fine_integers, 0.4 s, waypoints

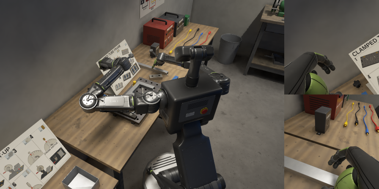R 737 -96 877, 35 31 -88, 66 -75 0, 50, tips 15 14 124, 23 79 126, 6 79 126, -10 40 66, -22 39 59. L 439 373 1130, 44 17 -88, -70 -55 -45, 50, tips 15 -14 124, 24 -79 125, 6 -79 125, -10 -40 66, -22 -39 60. Base. Camera -706 538 1892, 71 -26 -65, -33 -94 1
73744,-9583,87681,-27005,-10253,-6705,5039,1482,1404,12420,2342,7943,12583,618,7944,12553,-986,4000,6557,-2168,3926,5914,43887,37270,112976,-24483,12402,-4548,5028,1527,-1417,12410,2393,-7939,12528,627,-7949,12497,-1017,-3988,6594,-2167,-3870,5965,0,0,0

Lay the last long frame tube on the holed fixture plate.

73564,-9964,85658,-27032,-10288,-6768,3437,1490,2172,12425,2342,6884,12587,615,7034,12552,-987,4004,6571,-2125,4014,5827,43907,37277,112965,-24470,12394,-4566,5077,1524,-1421,12413,2358,-7990,12521,619,-7992,12528,-1022,-3980,6596,-2139,-3871,5966,3,-3,-1
